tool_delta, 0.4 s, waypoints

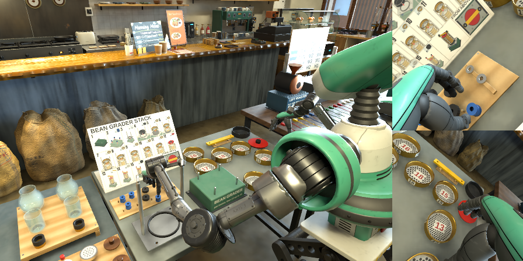R 417 571 1102, 0 100 0, -56 0 83, 96, tips 15 -12 123, 21 106 124, 4 106 125, -13 107 122, -28 104 102. L -155 720 864, 0 100 0, 32 0 -95, 37, tips 15 -21 124, 24 -73 125, 6 -73 125, -10 -40 66, -22 -39 59. Base. Camera 790, 1 45 89, 100 -1 0

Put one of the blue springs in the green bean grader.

R500500500 L503503541500500500501t500500500i500500500m500500500r500500500l500500500 B500500500
